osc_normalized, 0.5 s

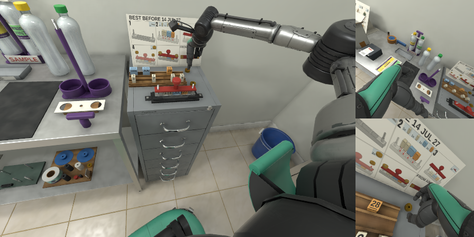R 637 -423 907, 1 1 -100, 87 -50 0, 23, tips 15 21 124, 15 74 126, 6 43 74, -10 40 66, -21 39 59. L 491 172 1191, 11 -72 -68, -88 -38 27, 96, tips 15 12 123, 21 -106 124, 4 -106 125, -13 -107 122, -28 -104 102. Base. Head -31 40. Camera 159 -44 1223, 51 -39 -76, -50 -86 10

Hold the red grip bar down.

[0.022, -0.013, -0.111, -0.004, 0.019, 0.001, 0.54, 0.003, 0.007, 0.000, 0.004, -0.012, 0.002, 0.000, 0.000, 0.000, 0.000, 0.000, 0.000, 0.000, 0.000, 0.000, 0.000, 0.000, 0.000, 0.000, 0.000, 0.000, -1.00, 0.000, 0.000, 0.000, 0.000, 0.000, 0.000, 0.000, 0.000, 0.000, 0.000, 0.000, 0.000, 0.000, 0.000, 0.000, 0.000, 0.000, 0.000, 0.000, 0.000]
